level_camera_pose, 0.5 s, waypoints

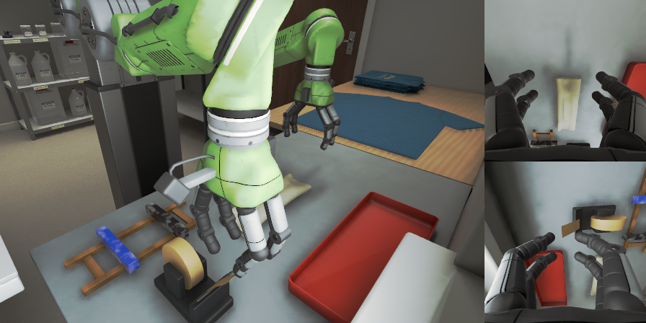R -3 262 260, 0 100 0, -70 0 71, 30, tips 19 -23 146, 18 23 146, -18 23 146, -18 -23 147. L 179 300 694, 0 100 0, 72 0 -69, 95, tips 19 55 146, 18 -56 146, -18 -55 147, -18 55 146. Base. Camera 425, 1 48 88, 100 -1 0
R499565315500600500430500571030t500500500i500500500m500500500r500500500 L545575424500600500572500431095t500500500i500500500m500500500r500500500 B500500500

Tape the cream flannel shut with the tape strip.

R500576316500600500428501569031t500500501r500499500 Lm500499500r500501500
